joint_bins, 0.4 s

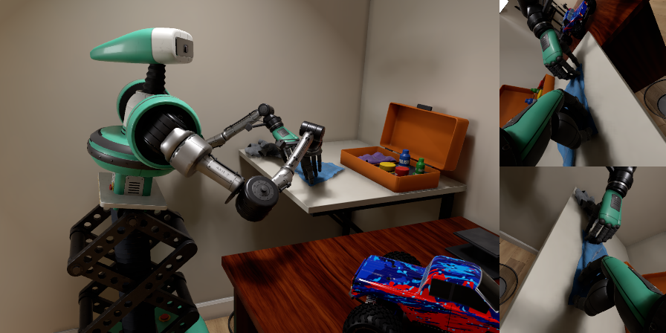R joints 59 34 -38 98 68 -76 -37, 573 -94 19, 21 -3 -98, 28 96 3, 28, tips 15 25 124, 21 68 125, 4 68 126, -12 69 121, -28 71 109. L joints 51 20 -23 96 57 -87 -51, 580 85 20, 28 1 -96, -16 99 -4, 24, tips 15 -27 124, 21 -66 126, 4 -66 125, -12 -65 122, -28 -67 110. Torso joints 189. Base. Camera -102 -1298 498, 33 89 -31, 94 -35 1

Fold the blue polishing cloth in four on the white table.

128 128 128 128 128 128 128 74 128 128 128 128 128 128 128 128 128 128 128 128 128 128 128 127 128 128 129 125 129 133 43 128 127 128 128 129 128 128 128 128 128 128 128 128 128 128 128 128 128 128
